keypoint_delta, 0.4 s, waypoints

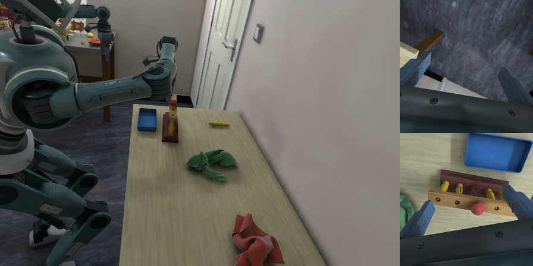R -76 488 1034, 0 100 0, -48 0 88, 110. L -432 481 1374, 0 100 0, -48 0 88, 110. Base. Camera 696, 9 54 84, 98 -17 0

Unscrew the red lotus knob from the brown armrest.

R500500499500500501500499501 L500500500499499499499500499 B509499531
